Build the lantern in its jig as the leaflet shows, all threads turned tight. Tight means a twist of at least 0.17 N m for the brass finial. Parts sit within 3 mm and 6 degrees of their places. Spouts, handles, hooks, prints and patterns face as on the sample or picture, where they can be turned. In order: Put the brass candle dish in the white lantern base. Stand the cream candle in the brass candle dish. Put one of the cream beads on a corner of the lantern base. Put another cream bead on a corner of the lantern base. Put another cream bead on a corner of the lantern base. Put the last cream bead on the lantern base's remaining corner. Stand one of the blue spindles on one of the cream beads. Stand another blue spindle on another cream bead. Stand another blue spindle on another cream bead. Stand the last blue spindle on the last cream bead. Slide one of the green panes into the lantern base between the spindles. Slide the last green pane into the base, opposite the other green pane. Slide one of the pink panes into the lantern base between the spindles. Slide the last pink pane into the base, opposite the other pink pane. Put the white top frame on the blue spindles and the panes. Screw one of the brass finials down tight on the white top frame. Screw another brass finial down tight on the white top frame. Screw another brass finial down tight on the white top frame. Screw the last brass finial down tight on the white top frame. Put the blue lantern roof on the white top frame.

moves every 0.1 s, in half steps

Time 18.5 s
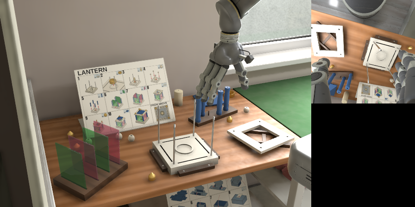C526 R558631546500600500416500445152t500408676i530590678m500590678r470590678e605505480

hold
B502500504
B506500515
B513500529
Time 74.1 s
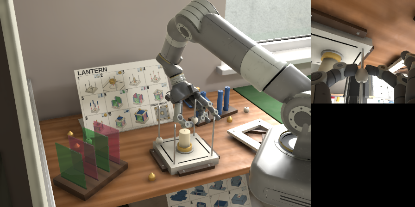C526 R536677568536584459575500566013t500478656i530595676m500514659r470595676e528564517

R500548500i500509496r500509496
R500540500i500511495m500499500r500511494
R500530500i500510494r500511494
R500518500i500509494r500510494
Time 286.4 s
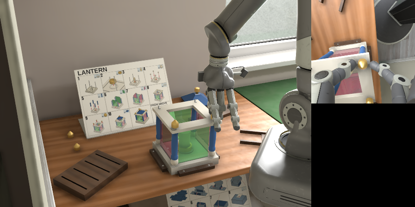C526 R548646534500600500517500401031t500472676i530625657m500526678r470624657e589511474

hold
hold
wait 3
R500502500
hold
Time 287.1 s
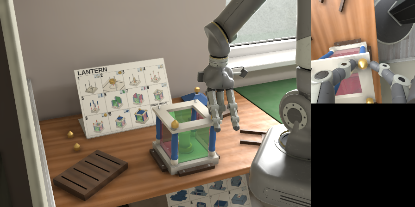C526 R548647534500600500517500401031t500472676i530625657m500526678r470624657e589511474

hold
hold
R500498500500504500500t500505500m500495500
R500498500500508500500
R500500500500514500500t500505500
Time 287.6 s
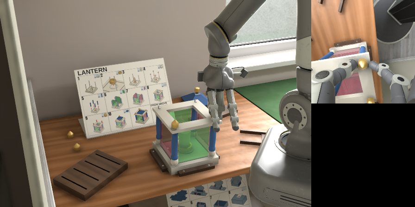C526 R548646534500600500514500401026t500474676i530625657m500523678r470624657e589511474

R500500500500524500500t500505500m500495500
R500500500500552500500t500501500m500495500
R500500500500582500500t500501500m500499500
R500500500500594498500t500506498i500498501m500493497r500498502
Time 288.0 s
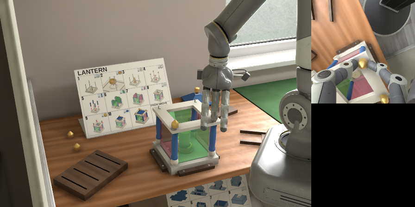C526 R548646534500600500475500403021t500476676i530625657m500521679r470624657e589511474

R500500500500596498500t500511496i500495505m500486494r500494505
R498500500500596500500t500514494i500493506m500480491r500493506
R498500502500596500500t500513495i500492506m500481492r500492506
R498500502500596500500t500513495i500492506m500480492r500492506
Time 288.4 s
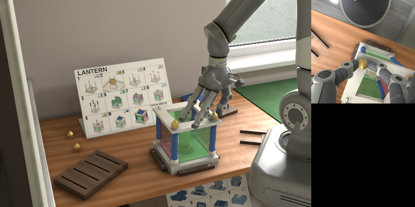C526 R548647534500600500417500445018t500478675i530618663m500519677r470618663e588511474

R498498502500596500500i500492506r500492506
R500498502502596500500i500492505r500492505
R500498502502594500500i500492505r500492505
R500498502500594500500i500492505r500492505
